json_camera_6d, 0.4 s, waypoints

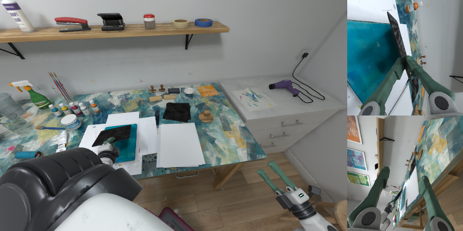R 376 217 506, -36 -68 64, 0 68 73, 70. L -305 127 623, -26 -37 89, -11 -91 -40, 1. Camera 653, 0 -68 -73
{"right": {"position": [0.376, 0.217, 0.506], "rotation": [0.935, -0.261, 0.240, 0.002, 0.681, 0.733], "gripper": 0.070}, "left": {"position": [-0.305, 0.127, 0.623], "rotation": [-0.959, 0.207, -0.193, -0.115, -0.908, -0.404], "gripper": 0.001}}

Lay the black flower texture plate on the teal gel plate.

{"right": {"position": [0.376, 0.217, 0.506], "rotation": [0.935, -0.261, 0.240, 0.002, 0.681, 0.733], "gripper": 0.070}, "left": {"position": [-0.300, 0.156, 0.646], "rotation": [-0.959, 0.207, -0.192, -0.115, -0.908, -0.404], "gripper": 0.000}}
